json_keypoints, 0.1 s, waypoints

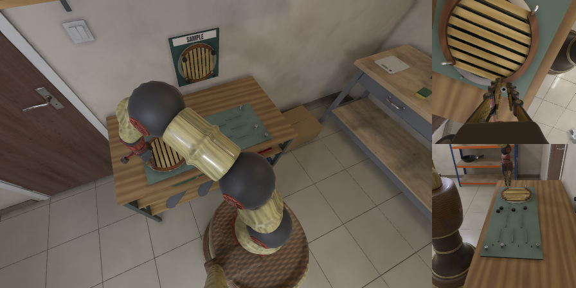R 532 318 73, 1 1 -100, -92 -38 -1, 13. Camera 39 168 938, 46 -21 -86, -41 -91 0
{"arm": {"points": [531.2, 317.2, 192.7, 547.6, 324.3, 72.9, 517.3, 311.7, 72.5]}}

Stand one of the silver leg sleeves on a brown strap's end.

{"arm": {"points": [532.3, 318.2, 173.5, 546.2, 323.5, 53.6, 520.2, 312.8, 53.4]}}
